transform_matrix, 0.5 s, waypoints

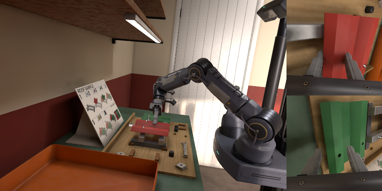R 520 -327 83, 0 63 -78, 0 78 63, 50. L 506 -2 86, 0 62 -78, 1 78 62, 40. Base. Camera 428 1059 439, 14 -97 -19, -98 -16 9
right matrix: -1.000 0.000 0.003 0.520 0.002 0.776 0.631 -0.327 -0.003 0.631 -0.776 0.083; gripper: 0.050
left matrix: -1.000 0.006 0.002 0.506 0.006 0.784 0.621 -0.002 0.002 0.621 -0.784 0.086; gripper: 0.040
base: 0.000 0.000 0.000

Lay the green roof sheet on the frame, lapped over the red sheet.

left matrix: -1.000 0.007 0.002 0.505 0.007 0.783 0.623 -0.002 0.002 0.623 -0.783 0.077; gripper: 0.030
